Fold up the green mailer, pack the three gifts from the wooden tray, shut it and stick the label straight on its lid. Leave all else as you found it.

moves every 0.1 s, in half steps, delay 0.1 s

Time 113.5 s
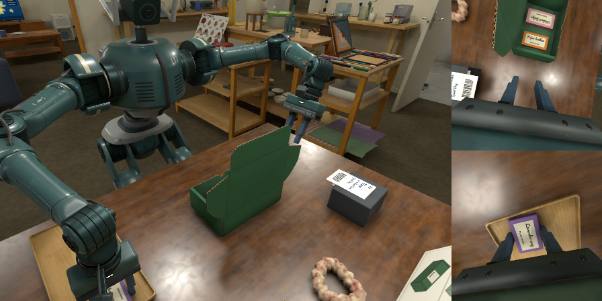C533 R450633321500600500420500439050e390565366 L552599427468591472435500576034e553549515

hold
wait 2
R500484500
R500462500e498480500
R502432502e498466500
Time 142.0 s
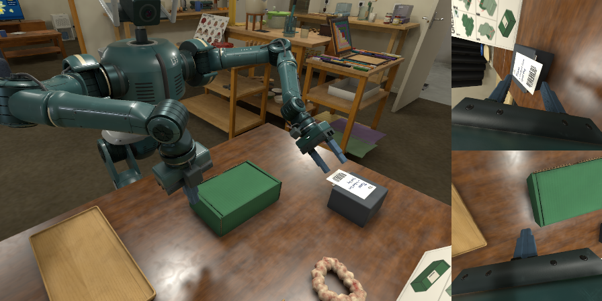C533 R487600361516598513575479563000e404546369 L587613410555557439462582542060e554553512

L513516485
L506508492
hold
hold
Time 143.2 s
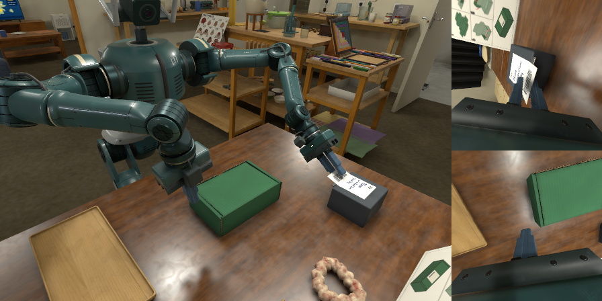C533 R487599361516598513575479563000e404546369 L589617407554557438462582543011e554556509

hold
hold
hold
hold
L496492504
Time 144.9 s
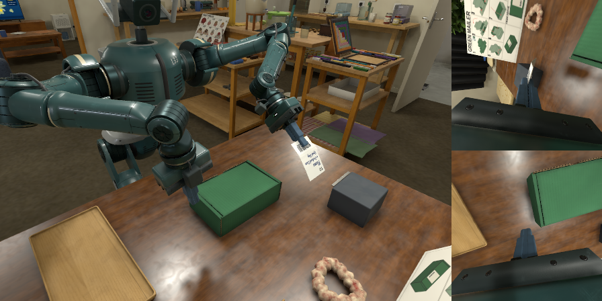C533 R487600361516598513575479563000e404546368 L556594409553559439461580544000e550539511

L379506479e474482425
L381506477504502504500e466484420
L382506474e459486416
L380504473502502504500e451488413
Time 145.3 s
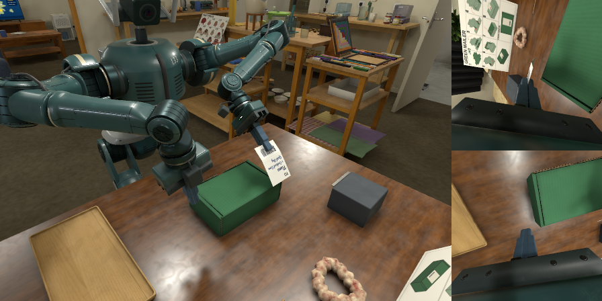C533 R487600361516598513575479563000e404546368 L531595404551562440460578547000e545535496

L384504474504502504500
L407504479
L433502486
L464502492500500502500
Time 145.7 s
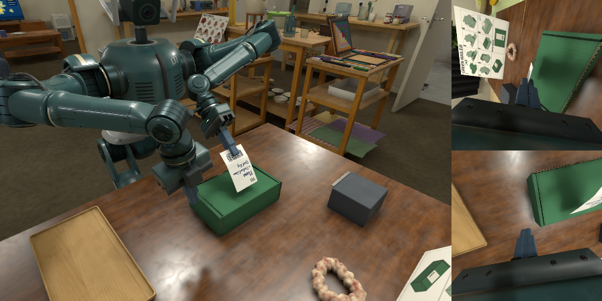C533 R487600361516598513575479563000e404546369 L509596399550564441459577549000e535533479

hold
hold
hold
hold
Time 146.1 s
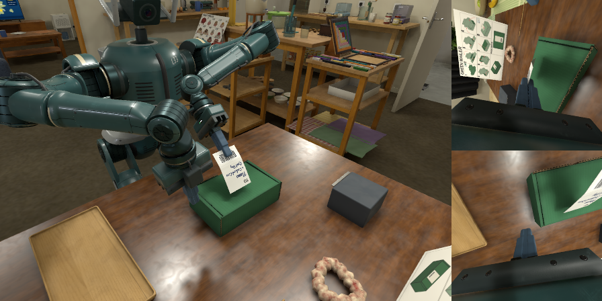C533 R487600361516598513575479563000e404546369 L506596398549564441458577549000e532533475

L502512496
L504526492
L504540492
R504502502 L500548498
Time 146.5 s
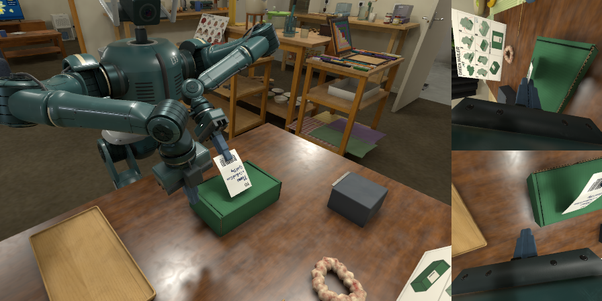C533 R487600361516598513575479563000e404546368 L507599397549564441458577549000e532535474

R517504511 L496548504
R531508522500500502500 L492538506
R548512535498500504500 L494528506
R561514545496500504500 L494524506e496506492
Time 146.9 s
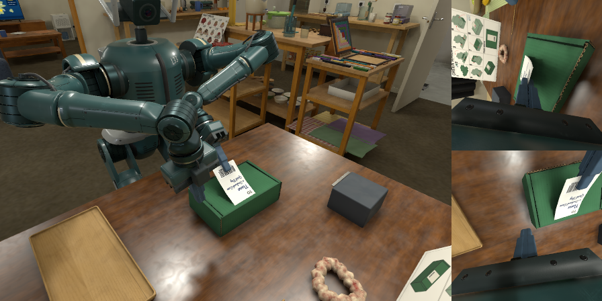C533 R491601364515598513575480563000e407546369 L506608398549564441459577549000e532540471

R565518548e563496519 L496522506
R561520549496500502500 L496520504
R555524549 L496518504
R551528549498500502500 L496518504
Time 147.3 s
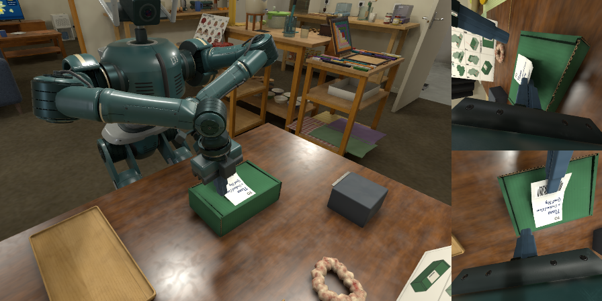C533 R504605375513599511576483563000e420546373 L505613399549564441459577549000e532542470

R547530547498500502500 L498516504
R540532544498500502500 L498514502
R528538531498500502500 L498508502
R517540517 L498506502
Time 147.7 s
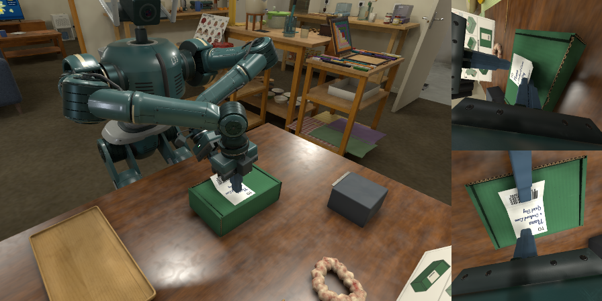C533 R513610384511599510576485563000e431548377 L505616399549564441459577549000e531544469

R506534506
R502526502
R500516500 L500500500
hold
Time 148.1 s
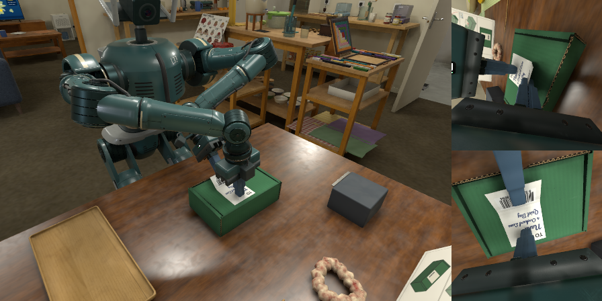C533 R515616386511599509576486564000e434551379 L504616400550564441459577549000e531544468

hold
R500516500
L500500500500500502512
hold
hold
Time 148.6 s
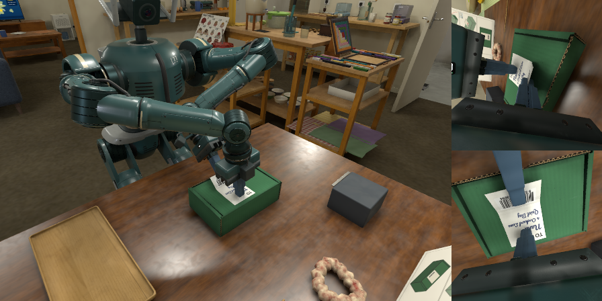C533 R515616386511599509576486564000e434551378 L504616400550564441459577549000e531545468

hold
L502500498500500500506
L502494498
L500488500
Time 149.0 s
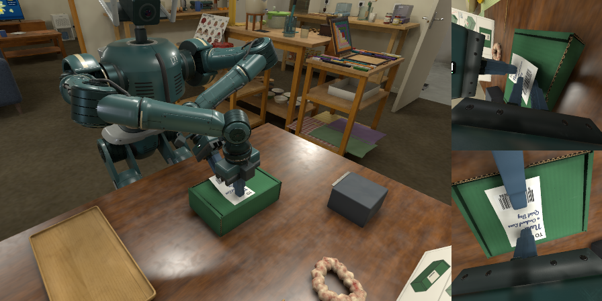C533 R515616386511599509576486564000e434551378 L504616400549564441459577549018e531545469

L491488513
L481490525
L472490534
R498514500 L472488540502500500503
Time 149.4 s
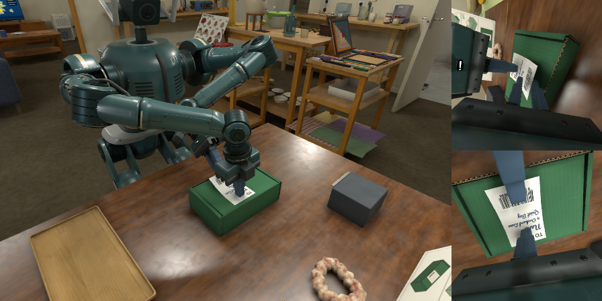C533 R515616386511599509576486563000e434551379 L502614402549564441459577549018e531543469

R498502502 L492488542508502502500
R494490506 L519488545512506503500
R477488527 L537482550516508503500e540466564
R464494544 L545474556520510505506
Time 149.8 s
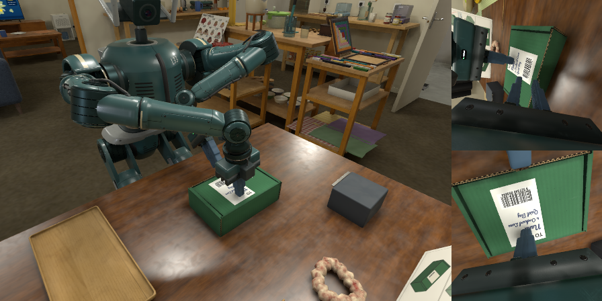C533 R514616386510599509576486564000e434551378 L500611411548567443459574553021e534540473

R470510534 L557468559524510505500
R487520515 L567470560526512507504
R496516504 L573472560526512507500
L575474558526514507504
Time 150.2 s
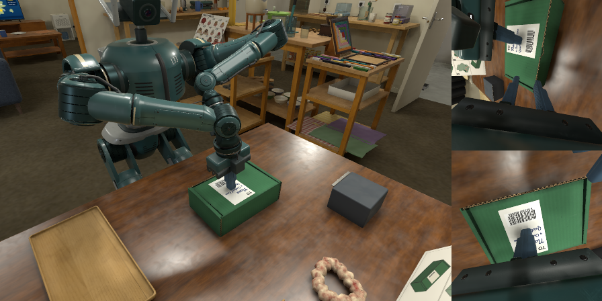C533 R509617392511599509576486563000e430549376 L512605424540578452461562568031e543533494

L579478554527514509500
R498508502 L581482548525514509503e516508599
R498498502 L581486544524514507500
R492488508 L574490536522514507500
